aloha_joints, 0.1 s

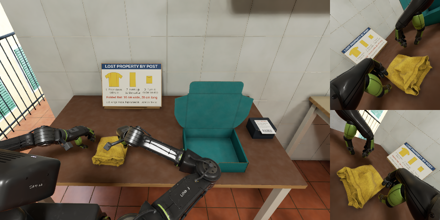R joints 77 48 -70 120 53 -63 44, 497 -86 908, 22 14 -97, 83 50 25, 26, tips 15 26 124, 21 67 125, 4 67 125, -12 68 122, -27 69 109. L joints 85 48 -80 121 54 -60 50, 494 83 907, 21 -14 -97, -84 49 -25, 26, tips 15 -27 124, 21 -67 125, 4 -68 125, -13 -68 122, -27 -70 109. Torso joints 290. Base. Camera -121 -309 1572, 80 2 -60, 2 -100 -1
[1.489, 0.844, -1.396, 2.109, 0.941, -1.041, 0.877, 0.27, 0.015, -0.027, 0.124, 0.021, -0.067, 0.125, 0.004, -0.068, 0.125, -0.013, -0.068, 0.122, -0.027, -0.070, 0.109, 1.347, 0.831, -1.224, 2.100, 0.934, -1.107, 0.775, 0.27, 0.015, 0.026, 0.124, 0.021, 0.067, 0.125, 0.004, 0.067, 0.125, -0.012, 0.068, 0.122, -0.027, 0.069, 0.109, 0.290, 0.000, 0.000, 0.000]

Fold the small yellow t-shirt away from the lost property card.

[1.569, 0.717, -1.436, 1.855, 1.160, -1.062, 0.693, 0.33, 0.015, -0.023, 0.124, 0.021, -0.071, 0.125, 0.004, -0.071, 0.125, -0.013, -0.071, 0.122, -0.027, -0.073, 0.109, 1.419, 0.705, -1.244, 1.846, 1.116, -1.146, 0.607, 0.34, 0.015, 0.023, 0.124, 0.021, 0.071, 0.125, 0.004, 0.071, 0.125, -0.012, 0.071, 0.122, -0.027, 0.073, 0.109, 0.289, 0.000, 0.000, 0.000]
